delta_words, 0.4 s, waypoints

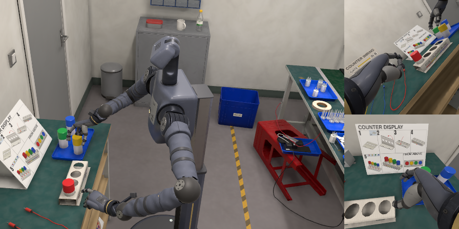R -422 1190 1580, -24 82 -53, -91 0 40, 72, tips 15 3 124, 23 90 126, 6 90 126, -10 40 66, -21 39 59. L -276 1220 1169, -53 79 32, 68 61 -40, 0, tips 33 -78 95, 29 -110 121, 5 -40 64, -10 -38 59, -22 -37 54. Base. Camera 1342, 4 53 85, 100 -7 0

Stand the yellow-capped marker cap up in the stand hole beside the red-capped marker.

R left 7 up 2 away 107 cw 1 open 1t500500500i500500500m500500500r500500500l500500499 L right 0t500501500m500500501r500500500l500500501 B500500500
